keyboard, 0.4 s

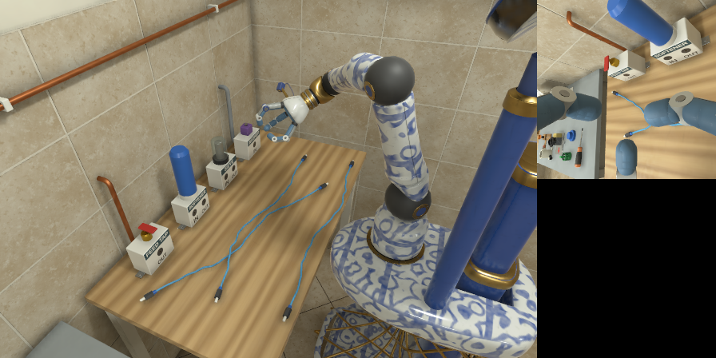R -33 552 921, -84 51 -20, 48 86 15, 36, tips 0 -30 134, 21 12 132, -21 12 132. Camera 907, -2 63 78, 100 3 0

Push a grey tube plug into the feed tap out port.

> a148 f86 s170 i1 q7 l10 x2 thumb 0 6 0
